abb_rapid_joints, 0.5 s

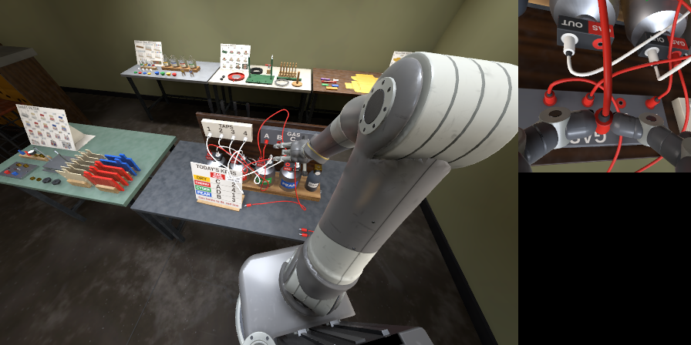R joints 46 10 24 135 -62 -13 -31, 585 -148 1131, 68 -3 -73, 14 99 9, 11, tips 0 -19 158, 30 95 176, 0 15 160, -30 95 177. Torso joints 864. Base. Camera 15 142 1729, 62 -12 -77, -19 -98 0
MoveAbsJ [45.8,9.8,24.4,134.7,-62.4,-12.7,-30.6], vmax, fine, tool0;
g_MoveTo 10.5;
Set_thumb [0.0,-19.1,158.0];
Set_index [30.3,95.0,176.4];
Set_middle [0.0,14.7,159.7];
Set_ring [-30.3,94.7,176.6];
Set_torso [864.4];
Set_base [0.0,0.0,0.0];

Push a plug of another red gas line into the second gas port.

MoveAbsJ [54.0,16.5,28.9,136.1,-50.4,-32.2,-11.8], vmax, fine, tool0;
g_MoveTo 0.0;
Set_thumb [0.0,-4.1,148.6];
Set_index [30.3,95.6,175.9];
Set_middle [0.0,-5.6,148.5];
Set_ring [-30.3,94.4,176.8];
